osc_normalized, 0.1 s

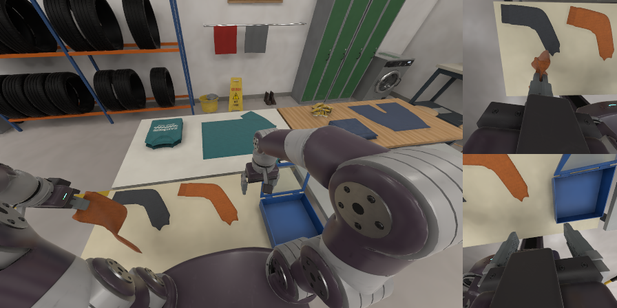R 309 -163 1162, 0 0 -100, 0 -100 0, 94. L 323 403 1201, 26 -4 -97, -20 -98 -1, 4. Base. Camera 21 -13 1652, 69 -12 -71, -18 -98 0

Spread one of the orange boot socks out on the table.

[0.000, 0.000, 0.000, 0.000, 0.000, 0.000, -1.00, 0.000, 0.000, 0.000, 0.000, 0.000, 0.000, 1.00, 0.000, 0.000, 0.000]
